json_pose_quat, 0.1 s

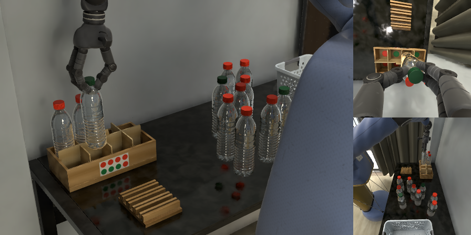R 801 122 1057, 0 15 -99, 15 98 15, 17, tips 0 -19 174, 15 18 178, -15 24 179. Camera -353 852 1643, 65 -60 -46, -68 -73 -2
{"arm": {"position": [0.801, 0.122, 1.057], "rotation": [0.005, -0.074, -0.994, -0.075], "gripper": 0.017, "thumb": [0.000, -0.019, 0.174], "index": [0.015, 0.018, 0.178], "middle": [-0.015, 0.024, 0.179]}}

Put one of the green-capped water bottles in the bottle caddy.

{"arm": {"position": [0.800, 0.122, 1.060], "rotation": [0.002, -0.074, -0.994, -0.080], "gripper": 0.002, "thumb": [0.000, 0.004, 0.163], "index": [0.015, -0.003, 0.169], "middle": [-0.015, 0.001, 0.169]}}
